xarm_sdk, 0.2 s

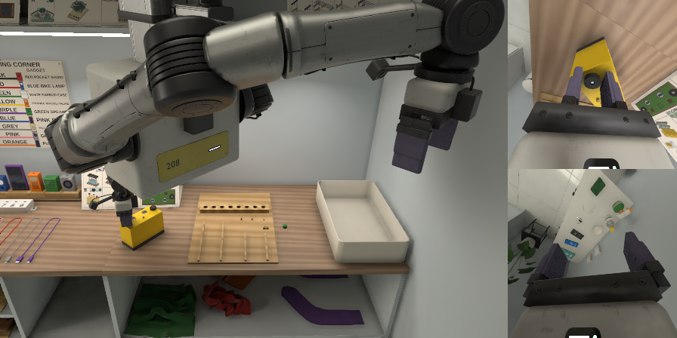R 577 33 723, 0 0 -100, 0 100 0, 94. L -376 17 121, 0 0 -100, -87 49 0, 32. Base. Camera 735 -486 944, -60 64 -47, 72 69 2
right.set_servo_cartesian([577.3, 32.8, 723.0, 179.9, 0.0, 180.0])
right.set_gripper_position(850)
left.set_servo_cartesian([-375.8, 17.1, 120.7, 179.8, -0.1, -119.5])
left.set_gripper_position(287)
base.move(0.0, 0.0, 0.0)

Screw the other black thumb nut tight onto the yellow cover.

left.set_servo_cartesian([-375.8, 17.0, 120.6, 179.8, -0.1, -119.6])
left.set_gripper_position(0)
base.move(-0.1, -0.2, 0.0)
